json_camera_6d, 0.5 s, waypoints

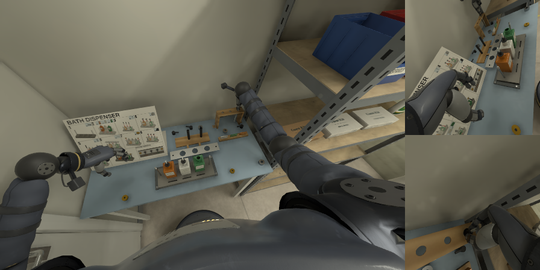R 226 -175 837, 0 58 82, 52 -70 49, 2, tips 15 34 124, 16 57 126, 7 45 63, -10 43 56, -22 42 51. L -351 126 552, 0 57 82, -52 70 -49, 62, tips 15 -8 125, 24 -85 125, 6 -85 125, -10 -40 66, -21 -39 60. Base. Camera 739, 0 -57 -82
{"right": {"position": [0.226, -0.175, 0.837], "rotation": [-0.852, -0.429, 0.300, 0.524, -0.696, 0.491], "gripper": 0.002, "thumb": [0.015, 0.034, 0.124], "index": [0.016, 0.057, 0.126], "middle": [0.007, 0.045, 0.063], "ring": [-0.010, 0.043, 0.056], "little": [-0.022, 0.042, 0.051]}, "left": {"position": [-0.351, 0.126, 0.552], "rotation": [0.854, 0.426, -0.298, -0.520, 0.701, -0.488], "gripper": 0.062, "thumb": [0.015, -0.008, 0.125], "index": [0.024, -0.085, 0.125], "middle": [0.006, -0.085, 0.125], "ring": [-0.010, -0.040, 0.066], "little": [-0.021, -0.039, 0.060]}, "base": [0.000, 0.000, 0.000]}

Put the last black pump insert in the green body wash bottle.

{"right": {"position": [0.224, -0.236, 0.744], "rotation": [-0.866, -0.412, 0.286, 0.501, -0.710, 0.495], "gripper": 0.000, "thumb": [0.017, 0.047, 0.120], "index": [0.018, 0.045, 0.121], "middle": [0.007, 0.045, 0.063], "ring": [-0.010, 0.043, 0.055], "little": [-0.021, 0.041, 0.051]}, "left": {"position": [-0.351, 0.126, 0.551], "rotation": [0.854, 0.426, -0.298, -0.520, 0.701, -0.488], "gripper": 0.062, "thumb": [0.015, -0.009, 0.125], "index": [0.024, -0.086, 0.125], "middle": [0.006, -0.085, 0.125], "ring": [-0.010, -0.040, 0.066], "little": [-0.021, -0.039, 0.060]}, "base": [0.000, 0.000, 0.000]}
